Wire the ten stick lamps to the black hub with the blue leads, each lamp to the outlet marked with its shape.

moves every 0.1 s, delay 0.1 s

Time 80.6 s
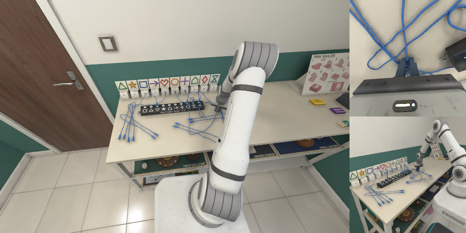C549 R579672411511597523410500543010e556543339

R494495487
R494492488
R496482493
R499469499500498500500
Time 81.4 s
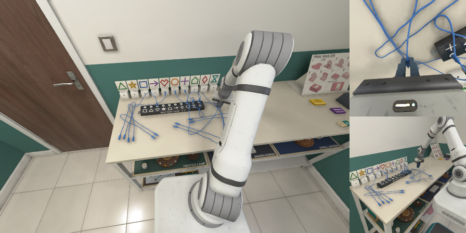C549 R578652411508597524405500532010e554534330

R510492562500481500500
R510504565500482500500
R509519561500482500500
R508531555501483500500
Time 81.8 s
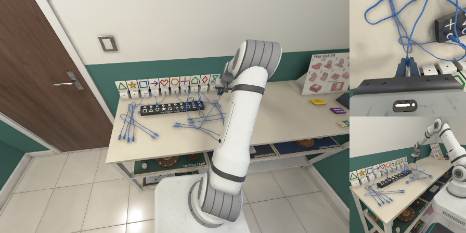C549 R581648432503597525401500510010e557544340

R505538545501485500500
R501536536501488500500
R498524526501493500500
R498510518
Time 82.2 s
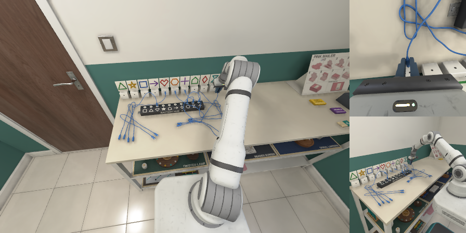C549 R583663452496597524401499488010e561569357

R499500509
hold
hold
hold
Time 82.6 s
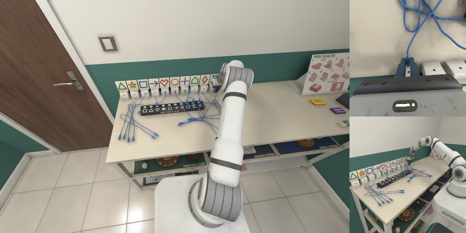C549 R583664456496597525401500487010e561571358

R500499506
R499500512
R498501513
R499501509
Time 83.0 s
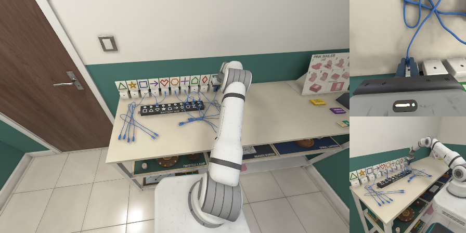C549 R582664459496597525401500487010e561575360

R500499507
R499499506
R499500508501500500500
R499499509
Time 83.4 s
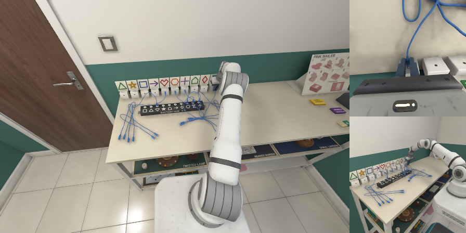C549 R582664462496597525401500487010e561579362

R499499511502500500500
R498499514503500500500
hold
R499499509
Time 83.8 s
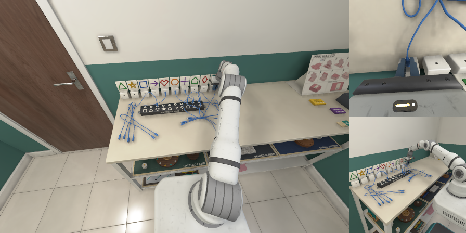C549 R582664464496597525401500487010e561582364

hold
hold
R500499504502500500500
R500499499501500500500
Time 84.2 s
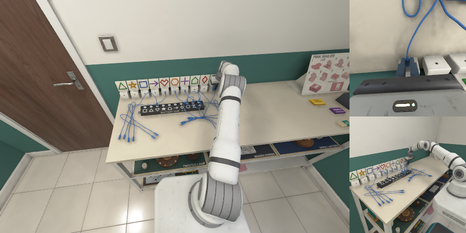C549 R582664464496597525401500487010e561582363

R500499497
hold
hold
R500499498499500500510
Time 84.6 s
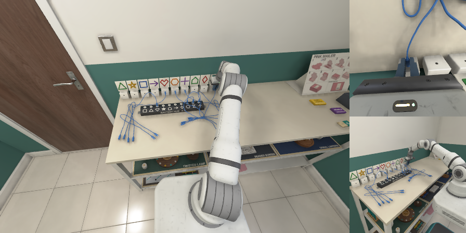C549 R582664463496596526401500487010e561579362

R500499498499500500509
hold
hold
R500497499
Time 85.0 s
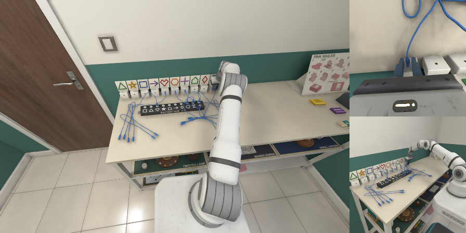C549 R582664463496597525401500487019e561580362

R501485496498501500500
R501471491495502500500
R500464475489505501500
R499466458483508502500
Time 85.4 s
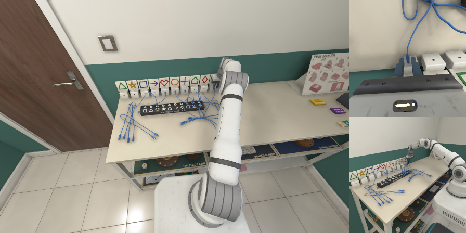C549 R582655459497598518401498490019e561575360

R499474443481509502500
R500483435482508502500
R499491430483508502500
R499495428484507502500
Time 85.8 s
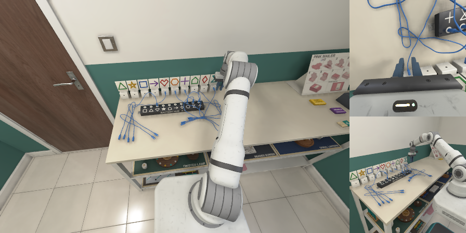C549 R582647435495600495400495503019e560560352

R498498428484507502500
R499499428485506502500
R499501428485507502500
R499503428484507502500
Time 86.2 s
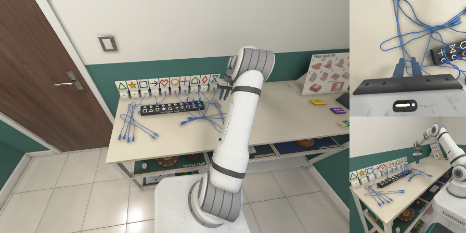C549 R582646407491597476401494513019e560547342

R498505429483507502500
R498508431482507502500
R498516434480509502500
R498524442478510502500
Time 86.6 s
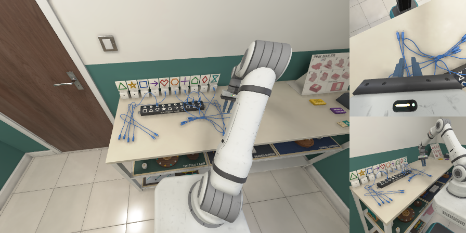C549 R581649380485588456403496525019e562542336

R498533459480508502500
R498535477485506502500
R498525490492504501500
hold
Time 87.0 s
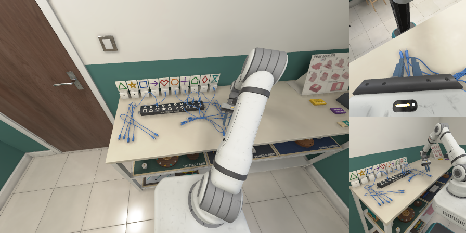C549 R580661367478577439406500534019e567550342

R500500499500500500500
hold
hold
R498504493500497500497
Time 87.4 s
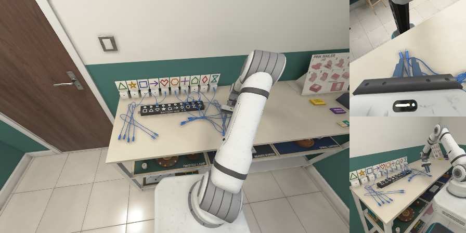C549 R580662367478576439406500534019e567550342

R496508486500494500500
R495514484500493500500
R497517489500495500500
R499517495
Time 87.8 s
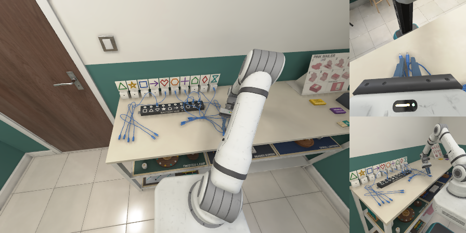C549 R579665363482577438404500527016e566550342

R500513498500499500500
R500510500
R500512500500500500484
hold
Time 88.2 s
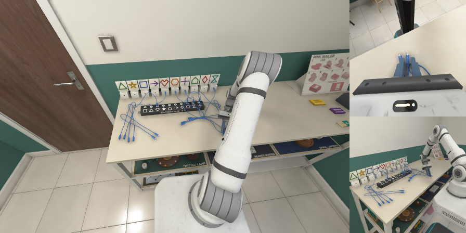C549 R579668363484576437403501526016e566552345

R500512500
R500512499502500502500
hold
R499511497
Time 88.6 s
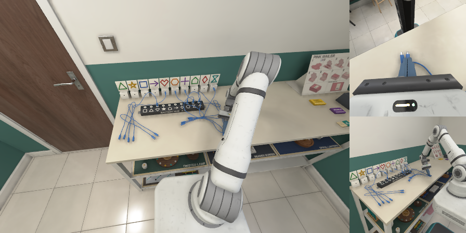C549 R579669363484576437403501526000e566552345

hold
hold
R498510496500500500519
hold
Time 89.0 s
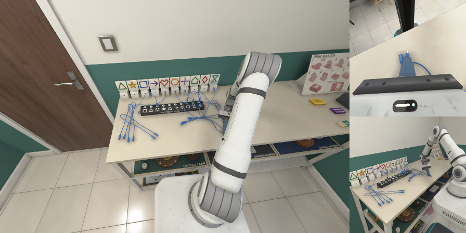C549 R579669363484576437403501526000e566552345

hold
hold
hold
hold
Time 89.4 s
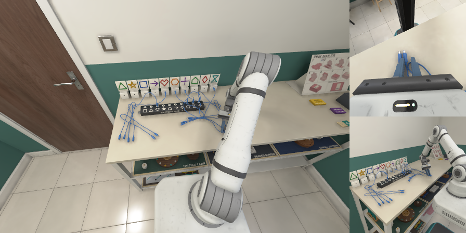C549 R579669363484576437403501526018e566552345

R500507495
R501501498
R502493502
R504480509
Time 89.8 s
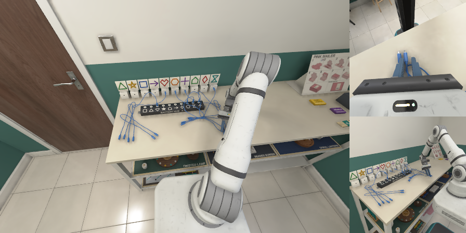C549 R579668363484576437403501526019e566552344

R504469515501500501500
R503478512
R502495505
R500505500
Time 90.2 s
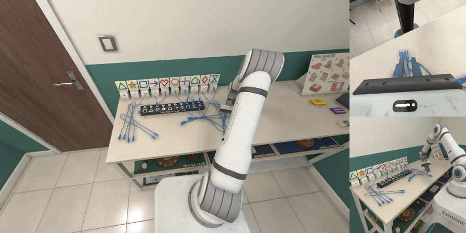C549 R580661368483577438403500526019e565550343

hold
hold
hold
R497501487500499500500
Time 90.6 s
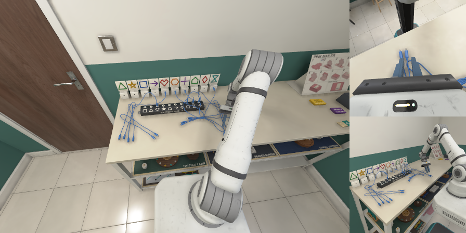C549 R580662367483576438403500526019e565550343

R494502474500498500500
R493504468500497500500
R494506472500497500500
R495508477500497500500
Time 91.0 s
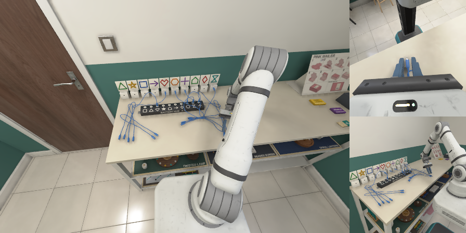C549 R578663357486577437403500522019e564546339

R495508481
R496510485500498500500
R498511490
R499512495
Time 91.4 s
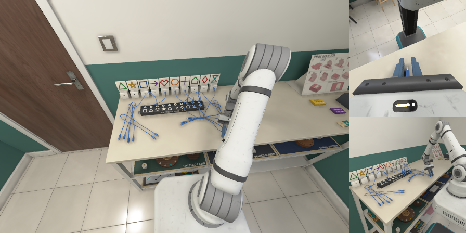C549 R576667350487577437402500520019e564545338

R500510498
R500508500
R500505502
R501503506
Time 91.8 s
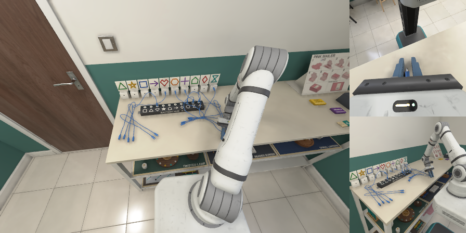C549 R576670350487576437402500520019e564547340

R502501510
R507500508
R509500503
R505500501
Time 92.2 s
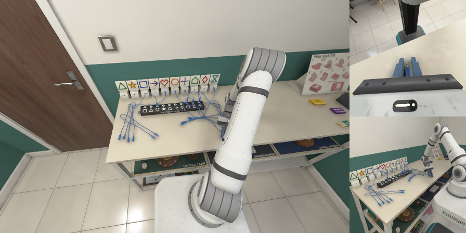C549 R578670353487576437402500520019e566548341

R498500503
R496500508
R499500511
R502500512
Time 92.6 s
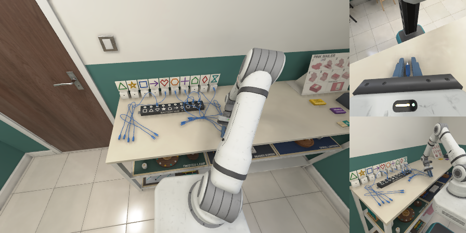C549 R578670355487576437402500520019e565549342

R503500513
R503500513
R503500513
hold
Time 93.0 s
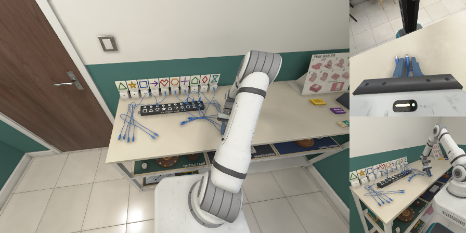C549 R579670360487576437402500520019e565551344

R500500503
R500500500
hold
hold
R500501500
R500502500500500500481
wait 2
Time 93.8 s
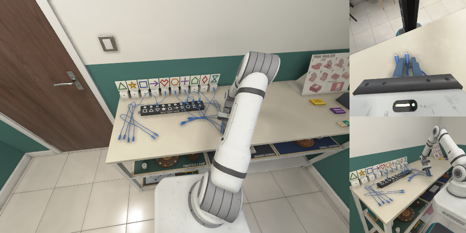C549 R579671361487576437402500520014e565552345

hold
hold
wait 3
R500487500502500499500
R500472500505500498500
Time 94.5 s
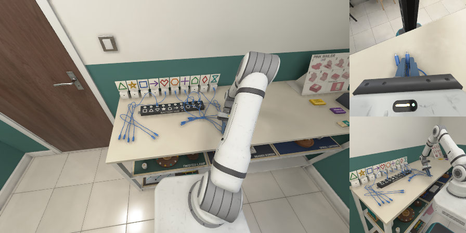C549 R579669361487577437402500520010e565551343

R497456503514500496500
R492451506523499493500
R485453514529497492500
R477460520530495492500
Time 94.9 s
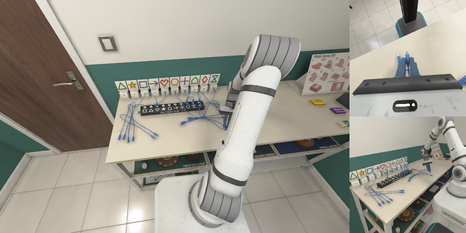C549 R577654363494589456402502519010e559537331

R470470529529493494500
R464477534529492495500
R458483539527490497500
R455487541526490498500
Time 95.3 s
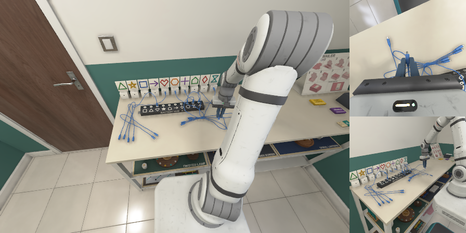C549 R562641377505600499401505509010e545521309

R453492544524490499500
R452494545523490500500
R451497545522490501500
R451499546521491503500
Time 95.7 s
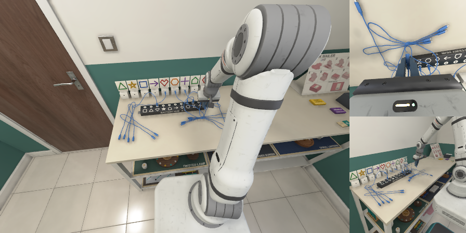C549 R543638395504595532400505496010e538520307

R451502546521492503500
R451504546522493504500
R451508545523494505500
R455513542523496505500
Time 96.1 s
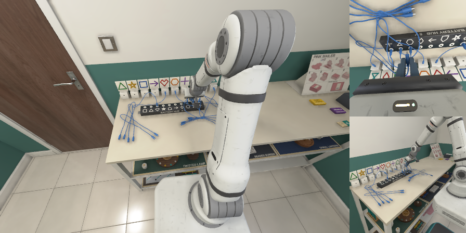C549 R526639410496584555401503488010e534522312

R465525531521498505500
R478534519517500505500
R491532508510500503500
R498523503504500501500
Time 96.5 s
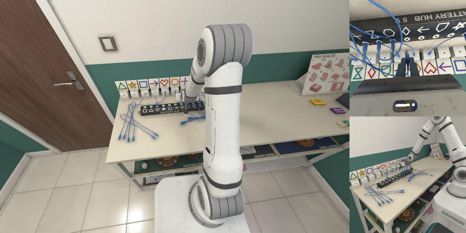C549 R514650421490565575401500487010e527532328

R500511500
hold
hold
hold
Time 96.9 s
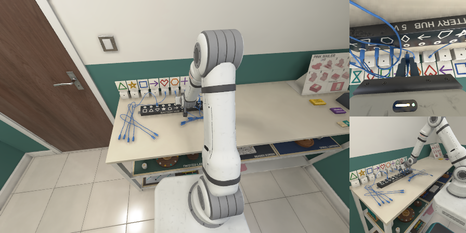C549 R514653422490565576401500487010e527534331

R500505500
R500510500
R500511500
R500508500
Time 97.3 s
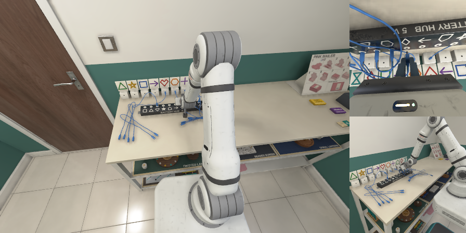C549 R514656421490565575401500487010e527536333

R501507499
R500507499
R500508500
R500509500499500500500
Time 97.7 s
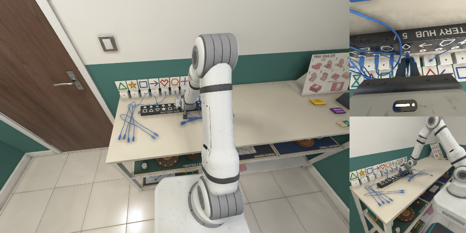C549 R514658421490565576401500487010e526537335

R500512500498500500500
R500513500497500500500
R500511500
hold
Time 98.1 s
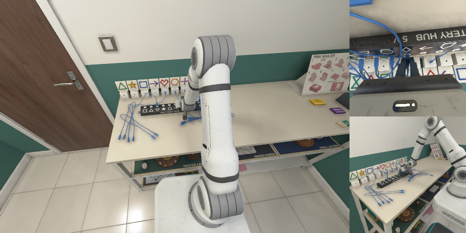C549 R514660422489564576401499487010e526539337

hold
R500504499498500499500
R500499499499500499500
R500498499
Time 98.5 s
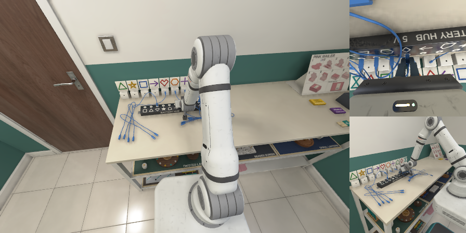C549 R514660422490564576401500487010e526539336

hold
hold
R500498499500500500510
R500498499500500500509
hold
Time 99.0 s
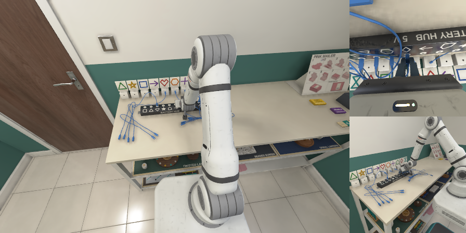C549 R514660421490565575401500487010e526538336

hold
R502496497499501502500
R505489491498504505500
R510485485495510510500
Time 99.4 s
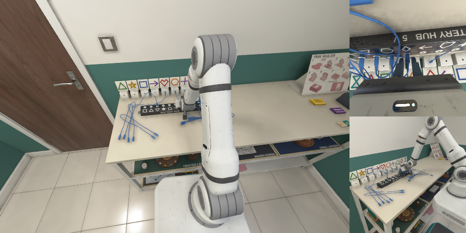C549 R514659420490565575401498488019e527536333

R513488483491516515500
R517494483489521519500
R521497482488524519500
R524498479488526519500
